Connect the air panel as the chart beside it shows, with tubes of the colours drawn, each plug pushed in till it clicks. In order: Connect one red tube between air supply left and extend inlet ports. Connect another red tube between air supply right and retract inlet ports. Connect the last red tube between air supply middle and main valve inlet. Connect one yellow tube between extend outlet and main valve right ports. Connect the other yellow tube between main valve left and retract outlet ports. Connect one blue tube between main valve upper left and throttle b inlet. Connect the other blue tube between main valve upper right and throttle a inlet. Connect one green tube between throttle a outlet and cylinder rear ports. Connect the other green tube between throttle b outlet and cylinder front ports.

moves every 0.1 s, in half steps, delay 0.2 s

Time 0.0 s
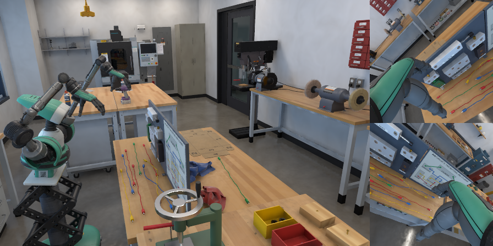C518 R373592586500600500598499520096t515488623i521606624m504606625r487607622l472604602e299601543 L388582693500600499402500480096t515512623i521394624m504394625r487393622l472396602e308592712

hold
R498496501 L498494501
R496484499e492484500 L496484499e506494500
R496470499e488468501 L493470498e508484500
R494456500499500498500e484452500 L494454500499500498500e507470496
R494450500e485446504 L496448499e505464474
R496442499e486442508 L498442499e500458448
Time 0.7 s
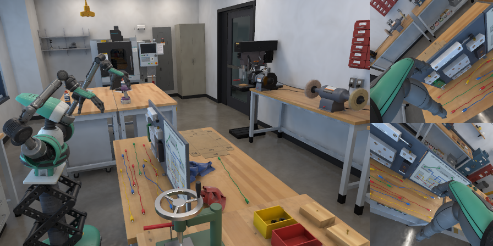C518 R372587586501600500598499520096t515488623i521606624m504606625r487607622l472604602e297595544 L387576692500600499402500480096t515512623i521394624m504394625r487393622l472396602e310589711

R499446498e490442507 L500446500e495456437
R504454499e490446503 L502452499e491454444
R502458499e490448501 L504456499e490454463
R501452502e490446503 L502452501e489452474
R499450502e490446503 L501448502e490452488
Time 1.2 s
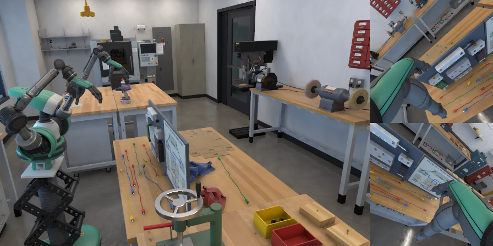C518 R372573585501600500598499520096t515488623i521606624m504606625r487607622l472604602e295581545 L386563692501600499402501480096t515512623i521394624m504394625r487393622l472396602e308578698

R501450502e493446504 L499444502499500498500e490450494
R502454499e492448502 L496446499500500500500e489450499
R504454499e492448502 L491442496e489448497
R502452499e493446504 L488436495502500501500e486446495
R502452501e495446504 L484432496502500499500e484444496
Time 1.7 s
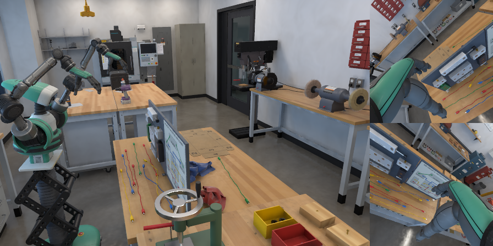C518 R372561586501600500598499520096t515488623i521606624m504606625r487607622l472604602e293567546 L385550692503600499402503480096t515512623i521394624m504394625r487393622l472396602e305565696

R501454502e496448501 L484434496e487446497
R502458501e496450499 L487438497500500500500e489448497
R502466501e495452495 L493450498e492450492
R502476501501500502500e495466497 L498466499e493462491
R502490499 L499484498e496482495
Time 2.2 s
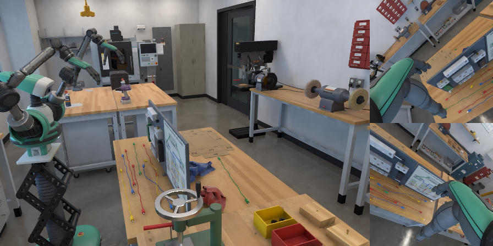C518 R373550586501600500598499520096t515488623i521606624m504606625r487607622l472604602e291554546 L381534692505600500402505480096t515512623i521394624m504394625r487393622l472396602e302551695

Le498498501
R502500499
hold
hold
hold
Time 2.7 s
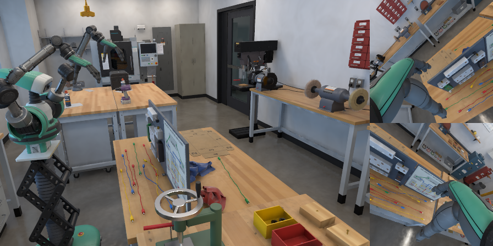C518 R373549586500600500598500520096t515488623i521606624m504606625r487607622l472604602e291552546 L382533691504600500402504480096t515512623i521394624m504394625r487393622l472396602e302549695

Le494498477 B501503502
Le494498477 B505514507
Le494498487 B511529515
Le498500501 B516543522
Le498500501 B519552526
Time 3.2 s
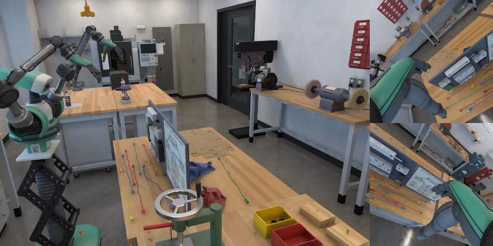C518 R374549590500600501598499522096t515488623i521606624m504606625r487607622l472604602e294552552 L381532695504600501403504478096t515512623i521394624m504394625r487393622l472396602e301549698

Le500502500 B519554527
Le500502500 B517548524
Le498500501 B512535518
Le498500501 B507518509
L494492464504500499500e500502500
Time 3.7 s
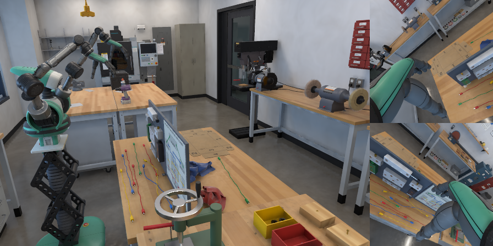C518 R383549632500600499595500530096t515488623i521606624m504606625r487607622l472604602e305551580 L380533738504600499405503470096t515512623i521394624m504394625r487393622l472396602e300549726

Le500502500
L503498481
hold
hold
hold
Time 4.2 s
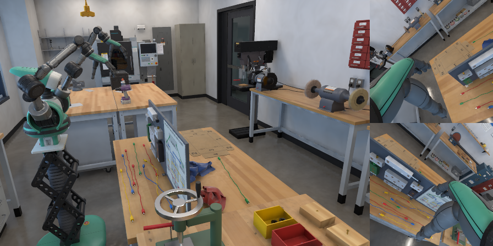C518 R383549627500600501595500530096t515488623i521606624m504606625r487607622l472604602e305552581 L380532733504600501405505470096t515512623i521394624m504394625r487393622l472396602e299549727

hold
hold
hold
hold
hold
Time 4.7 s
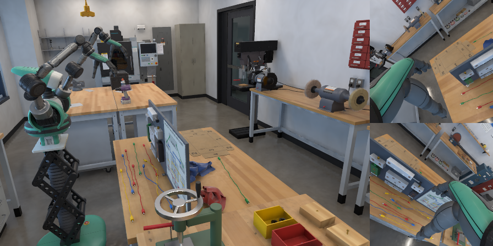C518 R382549630500600500595500531096t515488623i521606624m504606625r487607622l472604602e305552581 L379533735504600501405504469096t515512623i521394624m504394625r487393622l472396602e299549727

Li499500500m500510500r500504501
Li497500500m500534493r500524499l501512505
Li495500500m501555471r501558481l504543504
Li495500500m502550457r502560455l507563481
Lm502528461r503539449l506551456
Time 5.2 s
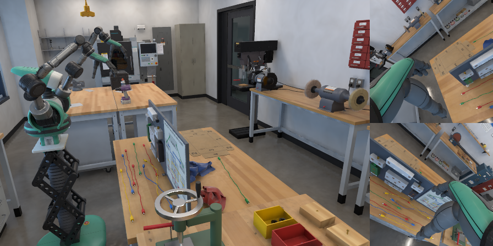C518 R382549630500600500595500531096t515488623i521606624m504606625r487607622l472604602e305552581 L380533736504600501405504469085t515512623i518395624m504429617r487422620l473412608e299549727

Lm501508479l503523456
Lm501503492r501501488
Lm500500495r500500497l500499494
Lm500500496r500499496l500499497
Rm500499500
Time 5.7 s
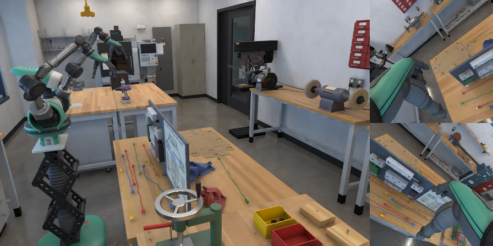C518 R382549630500600500595500531096t515488623i521606624m504606625r487607622l472604602e305552581 L380533735504600501405504469071t515512623i515395624m506457577r490460570l479462562e299549727

Ri498500500m500485500r500492501l500499501 Lr500500498
Ri496500500m500453485r500462496l502480507
Ri495500500m501445465r502437471l505448498
Rm502457453r502446450l507437471
Ri498500500m502481464r502472451l505458452
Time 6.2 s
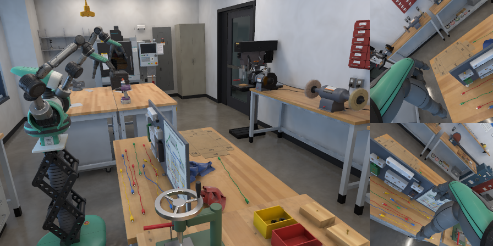C518 R382549630500600500595500530081t515488623i517606624m504562611r487567616l474581609e305552581 L380533735504600501405504470072t515512623i515395624m506456575r490460566l478461560e299549727

Rr501495472
Rm501499494l501500484
Rm500500498r500501497l501500498
Rr500500498l500500498
hold
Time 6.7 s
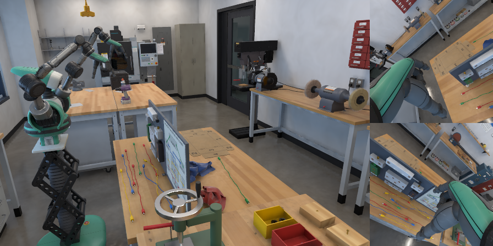C518 R382549630500600500595500531072t515488623i516605624m506544575r490540566l479539562e305552581 L380533735504600501405504469072t515512623i515395624m506456575r490460566l478461560e299549727

hold
Rl500500499
hold
Rl501500499
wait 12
R501502502502500499500
R506506507507502502500
R512514513518502503500
R520524521529504507500
R525534530542508511500
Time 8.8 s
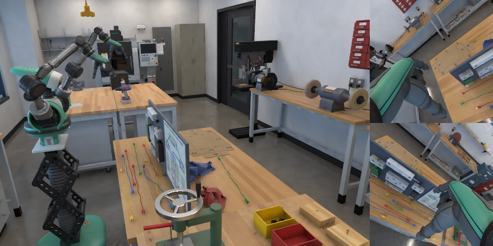C518 R383550631499600506596499530072t515488623i516605624m506544575r490540566l479539560e306553580 L379533735504600501405504469072t515512623i515395624m506456575r490460566l478461560e299549727

R530540540554512516500
R532544547567514523500
R531542554577518531500
R531538558588522540500
R528530557597524552500
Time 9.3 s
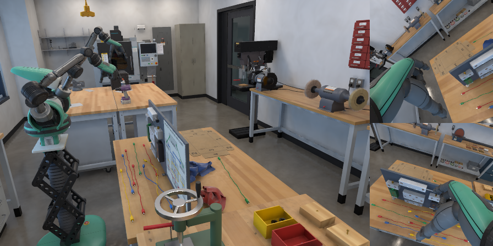C518 R390559643487584553598503520072t515488623i516605624m506544575r490540566l479539560e312563572 L380533735504600501405504470072t515512623i515395624m506456575r490460566l478461560e299549727

R526522549607526564500
R529518536613528577500
R534514520618528590500
R539516500621524601500
R547524481624522611500
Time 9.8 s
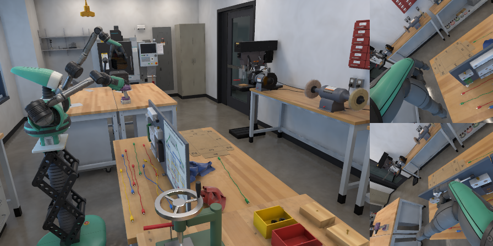C518 R398561655482497598588543518072t515488623i516605624m506544575r490540566l479539560e317586562 L380533735504600501405504469072t515512623i515395624m506456575r490460566l478461560e299549727

R550542463626518619500
R551564451628512624500
R549590443628508626500
R542616443626506627500
R536638449622506626500
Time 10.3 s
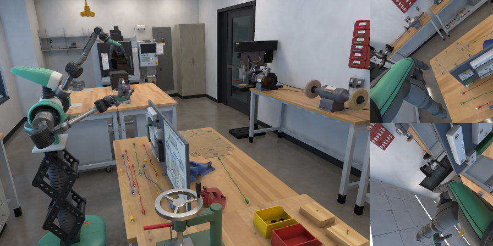C518 R412571643547421540532557575072t515488623i516605624m506544575r490540566l479539560e315619559 L380533735504600501405504469072t515512623i515395624m506456575r490460566l478461560e299549727

R528652453615510622500
R524662458600518615500e472556512
R515668463584522608500e477534508 Le500500500
R500664469571526601500e482518503
R481656476561526593500e486510502
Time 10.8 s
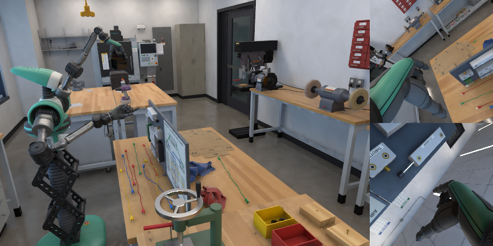C518 R421613629598496480519488597072t515488623i516605624m506544575r490540566l479539560e307638562 L379533735504600501405504470072t515512623i515395624m506456575r490460566l478461560e300549728

R466642482550526584500e487506499
R458624489539524574500
R453602496530522564500
R454580500525518553500
R461560500520514542500e498498499
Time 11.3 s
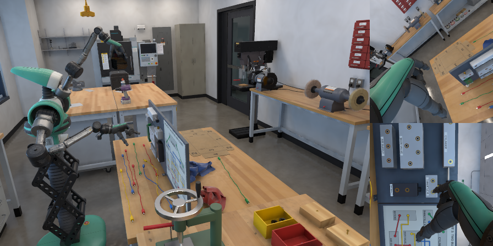C518 R412650625569568476554474580072t515488623i516605624m506544575r490540566l479539560e304640563 L380533735504600501405504470072t515512623i515395624m506456575r490460566l478461560e300549728

R471540500512510530500 Le499500498
R484522500505506517500
hold
hold
hold
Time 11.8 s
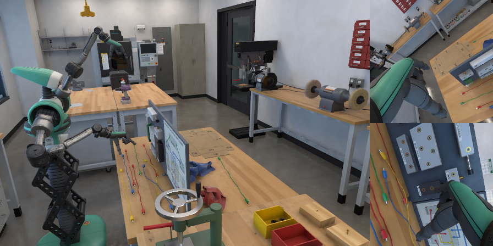C518 R404660625550584479566479573072t515488623i516605624m506544575r490540566l479539560e303640563 L380533735504600501405504470072t515512623i515395624m506456575r490460566l478461560e299549727

hold
hold
R500498500
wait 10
L500502500
L504506499502500501500
L512518497505498505500
L522532496511498509500
R501500502 L531550493516496514500e529522515
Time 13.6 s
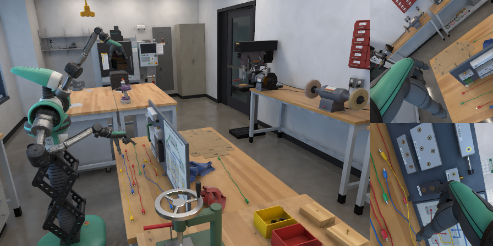C518 R404660625550584479566479573072t515488623i516605624m506544575r490540566l479539560e304640563 L380533735504600502405504469072t515512623i515395624m506456575r490460566l478461560e300549726

L539566489521496517500e535530515
L543582484524496520500e540538510
L546598479529498523500e542546509
L546614473534500524500e547554512
L545632469539502527500e549564511
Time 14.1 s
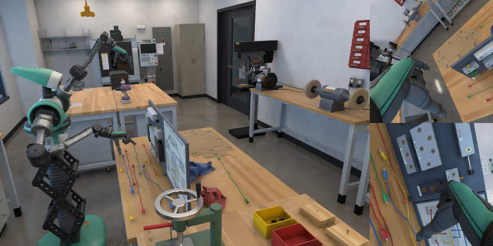C518 R405660625550584478566480573072t515488623i516605624m506544575r490540566l479539560e304640563 L388549733490598518406497467072t515512623i515395624m506456575r490460566l478461560e309557729

L541650462540504526500
L533664454543508528500
L521680449543512528500
L512686453538516525500e543600513
L509682466530520517500e538610525
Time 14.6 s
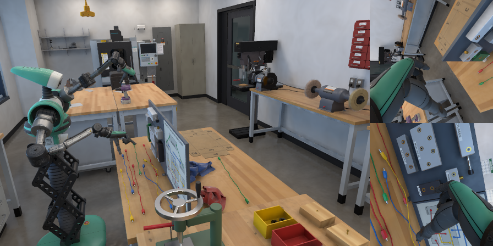C518 R405660625550584478566480573072t515488623i516605624m506544575r490540566l479539560e304640563 L397585725471581551406487468072t515512623i515395624m506456575r490460566l478461560e322576732

L506670486517522510500e530614540
Re500500500 L499648511504522505500e514612565
L490626532492522502500e497610586
L479610545487520499500e484610592
L469598546486518495500e473602589
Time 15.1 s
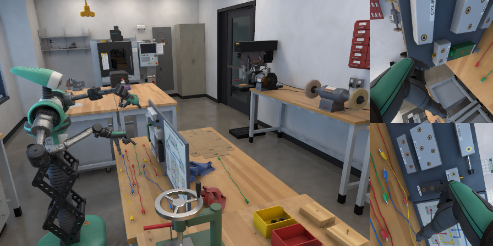C518 R405660625550584479566479573072t515488623i516605624m506544575r490540566l479539560e304640563 L398627721474567570403481482072t515512623i515395624m506456575r490460566l478461560e327604744

L461586546488514493500e459600584
L455572546489512491500e449596576
L450562545490510488500e440590568
L446552544492508488500e434580562
L441542543494504487500e432570554
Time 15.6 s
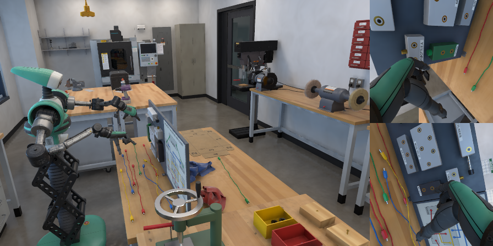C518 R405660625550584479566479573072t515488623i516605624m506544575r490540566l479539560e304640563 L390650732487575565401485498072t515512623i515395624m506456575r490460566l478461560e316629765

L441530541496502487500e430560548
L442522537499502488500e433550541
L445514532501502489500e437538536
L449510526501502489500e442530531
L456506522502502491500e449524525
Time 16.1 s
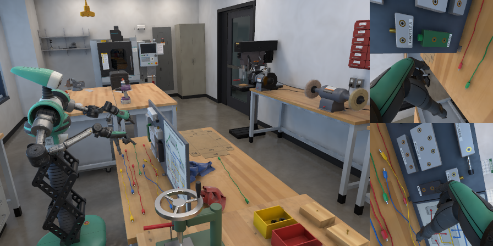C518 R405660625550584479566479573072t515488623i516605624m506544575r490540566l479539560e304640563 L376659742499579562400497502072t515512623i515395624m506456575r490460566l478461560e299643778

L464502518502502493500e457518518
L470500512502500493500e468512513
L479500508e478508510
L489500505501500498500
hold
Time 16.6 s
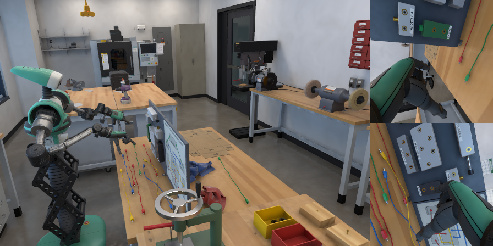C518 R405660625550584479566479573072t515488623i516605624m506544575r490540566l479539560e304640563 L366660747506578562400505504072t515512623i515395624m506456575r490460566l478461560e289647782

hold
hold
hold
R495500505 L504504501t500498501i500506502
R491504513 L511510503t500493502i500513502
R487506520 L519518503t500488501i500516498
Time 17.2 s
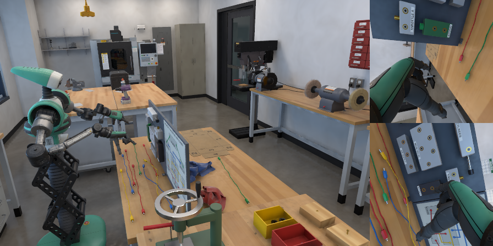C518 R404660626550584479566479573072t515488623i516605624m506544575r490540566l479539560e304640563 L366660748507577563400505504071t515512623i515396624m506456575r490460566l478461560e289648783

R484508523 L524522506t500487501i500512496
R479508531 L529526507t500490500i500509489
R478508533 L531528508i501511484
R477508537500502500500 L533530507t500498497i501511487
R476506540 L534532509t500495492i501510493
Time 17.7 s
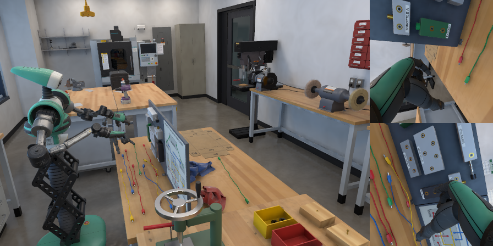C518 R400662632550584478566480573072t515488623i516605624m506544575r490540566l479539560e304642564 L372666749506577563400505504043t515496625i515419615m506456575r490460566l478461560e290649781

R476500542 L536532509500500500500t501489484i501510498
R479492543498500501500 L536532509t500489484i501511500
R483488544496504501500 L536532509t501490489i501505500
R485484544493508504500 L536532509t501491495i501504500
R487480543491510505500 L536532509t501490499i500502500
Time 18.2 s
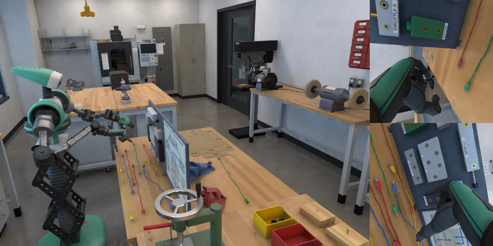C518 R395662642549584476567481572072t515488623i516605624m506544575r490540566l479539560e310645567 L381674751506577563400505503023t516483608i517434608m506457574r490460566l478461560e292650778

R489476544490510503500 L536532509t501490499
R491476544492510502500 L535532507t500499499i500504499m500500499r500500499l501500499
R491474542492510502500 L536532509t500493496i502512494m500500497r500500497l501500498
R490472540492510502500 L535532507t500499500i500501500m500499500r500499500l501500500
R490472540492510502500 L534532509t500498501i499497501m500500501r500500501
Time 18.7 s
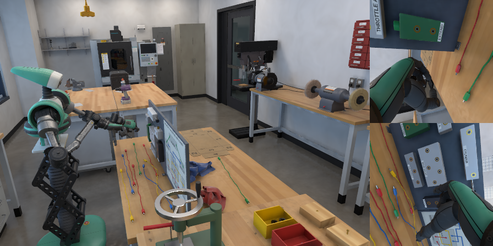C518 R392656653545583466574488566072t515488623i516605624m506544575r490540566l479539560e325652581 L390683753506577563400505503010t517473605i518439606m506457573r490460565l479461559e295651774

R493474541493510504500 L533534507t501500502l500500501
R493478541491510505500 L534534509
R492482539490510503500 L531534506
R492490538492510502500 L529534507
R491502534492508502500 L521534502
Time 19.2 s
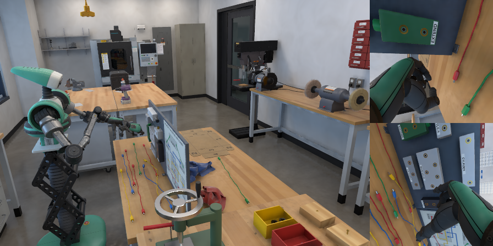C518 R390650662539581456580494560072t515488623i516606624m506544575r490540566l479539560e337654598 L398691755506577563400505503008t518470606i518436607m506457574r490460566l479461560e299652770

R492512529494506502500 L515532502
R494518522494506502500 L508530500
R496520516496506501500 L504526499
R497518511 L499522498e502500499
R498514507498502501500 L499516498
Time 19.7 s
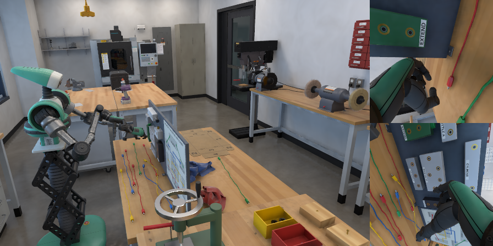C518 R388653669534579449584499555072t515488623i516606624m506544575r490540566l479539560e341655608 L402699755506578563400505503008t518470606i518436607m506457574r490460566l479461560e300653766

L500508500
hold
hold
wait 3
L499498502
hold
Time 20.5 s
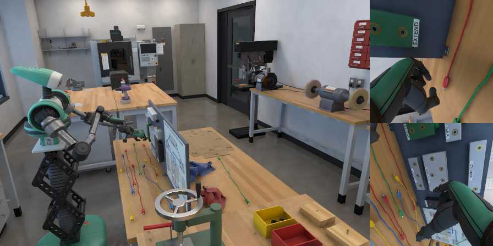C518 R388655670534579448584500554072t515488623i516606624m506544575r490540566l479539560e340656608 L402702755506578563400505504008t518470606i518436607m506457574r490460566l479461560e300653766

hold
hold
L508516498
L513534494
L517546493499502502500
R500500500 L515544496
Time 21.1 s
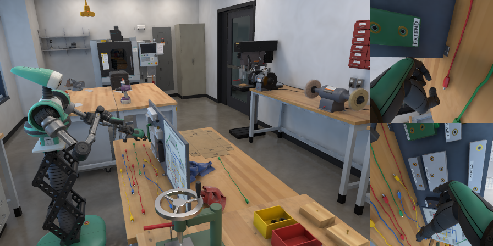C518 R388655670534579448584499554072t515488623i516606624m506544575r490540566l479539560e340656608 L403704755506578563400505503008t518470606i518436607m506457574r490460566l479461560e301654764

L512538499
L508530500t499497500i500502500
L504524501t500495500i501504500
L502522499i501505500
L500514500t500497500i500505500
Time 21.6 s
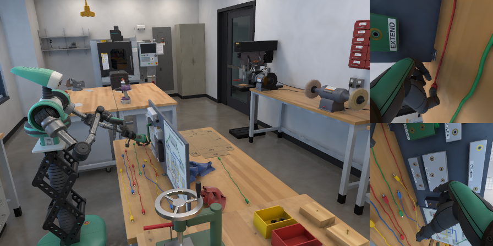C518 R388655670534579448584500554072t515488623i516606624m506544575r490540566l479539560e340656608 L406713754506578562400504504007t517469607i518437607m506457574r490460566l479461560e304655759

Li500505500
Lt501499500i500505500
L499504502500500500500t501498500i501505500
Lt501497500i501505500
Lt501497500i501505500
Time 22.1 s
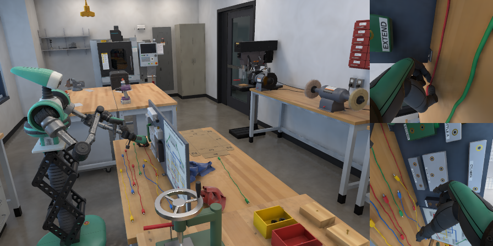C518 R388655670534579449584499554072t515488623i516606624m506544575r490540566l479539560e340656608 L406715754506578562400505504000t517465606i519444608m506457574r490460566l479461560e304655758

Lt500502500i500505500
Li500505499
hold
L496504501i501505499
L494496502t500497499i500502499r500500499l500500499
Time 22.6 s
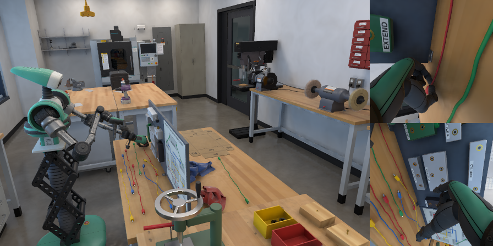C518 R388655670534579449584499554072t515488623i516606624m506544575r490540566l479539560e340656608 L406715754507578562400505505000t517465606i519448608m506457574r490460566l479461560e304655758

L494486500t501493497i501505497m500500497r500500497l500500497
L493474498t501490496i501507496
L492464494t500493497i501505497m500500497r500500497
L489456491t500496498i500503498m500500497r500500497l501499498
L487454489m500500497r500500497l501499498
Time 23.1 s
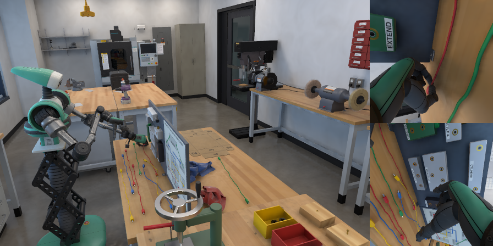C518 R388655670534579448584500554072t515488623i516606624m506544575r490540566l479539560e340656608 L405712754506578562400505504000t518464606i521450608m506457571r490460564l479461557e302655761

L491468490m500500497r500500497l500499498
Lm500500497l500500498
L500498500r500499498l500500498
Lm500499498l500499498
hold
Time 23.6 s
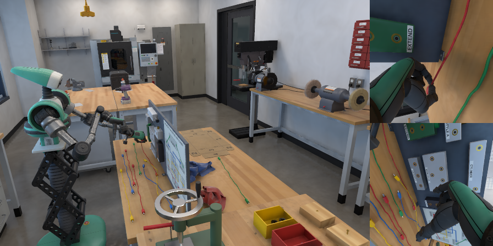C518 R388655670534579448584500554072t515488623i516606624m506544575r490540566l479539560e340656608 L403704752506578562400505505000t518464606i520449607m506457567r491460560l479460554e302654763

R501502504t500505501i500495501 L493498504500498500500r499499499
R501508510500498500500t500511501i500489501 L483498515500496500500r499499499
R502516516499494498500t500511501i500489501 L472498526502494499500
R506524521501490498500t500511500i499487496 L463498537502494501500r500499500e474498534
R507528527501488498500t500510495i499487488 L455496541501492502500
R509532531501486498500t500512487i501486483 L454496544501490502500
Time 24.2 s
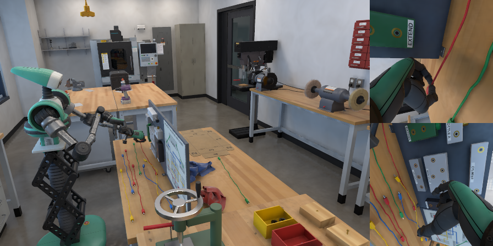C518 R389657672535579449583499556055t515499624i516594625m506544575r490540566l479539560e340657609 L400704756505577563400505502000t518464606i520449607m506456566r490458558l478459553e298655767

R510536535501486498500t500512483i501490486 L454498544501490502500
R510536535501486498500t501509487i502490494 L456498543502490501500
R510536537501484498500t501510493i501490499 L454498544502490501500
R510538537503484495500t501510497i501489500e498502499 L456496543502490501500
R510538537503486495500t501511499i501495500 L454496544501492502500
